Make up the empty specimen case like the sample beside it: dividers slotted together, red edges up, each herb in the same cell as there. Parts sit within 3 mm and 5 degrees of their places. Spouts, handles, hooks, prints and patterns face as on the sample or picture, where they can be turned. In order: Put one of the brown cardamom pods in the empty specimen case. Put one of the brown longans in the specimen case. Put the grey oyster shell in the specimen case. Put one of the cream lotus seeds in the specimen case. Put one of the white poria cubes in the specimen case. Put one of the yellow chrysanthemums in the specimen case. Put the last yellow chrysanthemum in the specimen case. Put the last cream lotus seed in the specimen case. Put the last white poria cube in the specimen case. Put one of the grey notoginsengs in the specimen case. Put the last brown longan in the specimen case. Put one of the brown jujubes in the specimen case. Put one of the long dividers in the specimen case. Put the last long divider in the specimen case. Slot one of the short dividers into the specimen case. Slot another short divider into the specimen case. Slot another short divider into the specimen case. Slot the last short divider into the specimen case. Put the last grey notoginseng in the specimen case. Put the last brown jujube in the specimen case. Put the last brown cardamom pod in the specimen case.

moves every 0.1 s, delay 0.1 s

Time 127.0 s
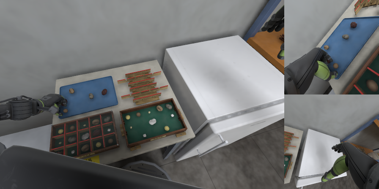C556 R586555331500600499520501598096t515488623i521606624m504606625r487607622l472604602e627544258 L400657333500600500491500400022t515479625i515428626m507456574r491460566l478461559e369552265 E512556

L500505498t500496500i500507500
Lt500495500i501508500
Lt500495500i501508500
Lt500495500i501508500
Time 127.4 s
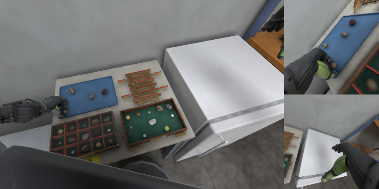C556 R585555330500600499520501598096t515488623i521606624m504606625r487607622l472604602e627544258 L399660333500600500491500400012t515474625i515437626m507456574r491460566l478461559e370553267 E512556

L500499500t500499499i500505499
Lt500497499m500500499
Lt500497499m500500498r500500499l501500499
Lr500499498
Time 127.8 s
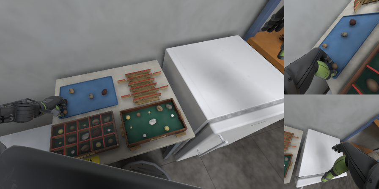C556 R585555330500600499520501598096t515488623i521606624m504606625r487607622l472604602e627544258 L399660333500600500491501400009t515473625i516442626m507456574r491460566l478461559e370553267 E512556

Lm500500498
hold
hold
L501491499
L502481499
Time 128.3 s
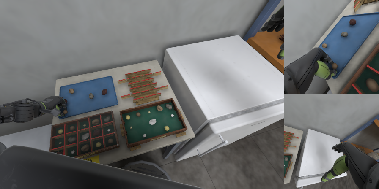C556 R585555330500600499520501598096t515488623i521606624m504606625r487607622l472604602e627544258 L399660333500600500491500400009t515473624i516442626m507456572r491459564l479461558e370553267 E512556

L508469498500499500500
L518463497499499500500
L533469495498500500500
L546481494497500500500
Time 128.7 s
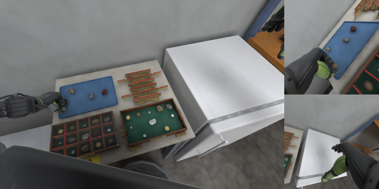C556 R585555330500600499520501598096t515488623i521606624m504606625r487607622l472604602e627544258 L403649333500600500492500400009t515473624i516442626m507456572r491459564l479461558e369549261 E512556

L553491494498499500500
L554495494498499500500
L553498493498499500500
L553499492498499500500
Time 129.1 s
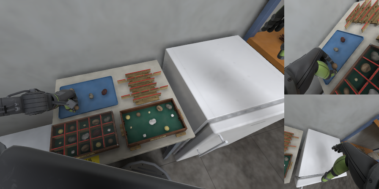C556 R585555331500600499520501598096t515488623i521606624m504606625r487607622l472604602e627544258 L424643330500600497493497400009t515473624i516442626m507456572r491459564l479461558e370553268 E512556

L553499493498499500500e518520543
L554499493498499500500e524520547
L554499493498499500500
L553499493497499500500
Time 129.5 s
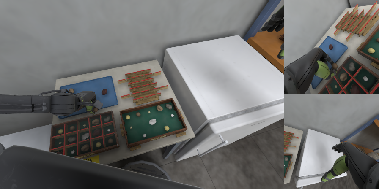C556 R585555330500600499520501598096t515488623i521606624m504606625r487607622l472604602e627544258 L447643327500600494495494400009t515473624i516442626m507456572r491459564l479461558e377561286 E512556

L553499493
L553499493498500500500e545522541
L553499493498499500500e549520538
L552499493498499501500e552519533
